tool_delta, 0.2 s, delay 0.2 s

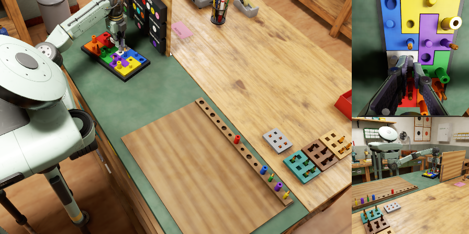R -219 1092 1223, 0 100 0, -67 0 -74, 10. Base. Camera 2079, 3 81 59, 100 -4 0

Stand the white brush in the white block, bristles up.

R500500504500500500496 B500500500
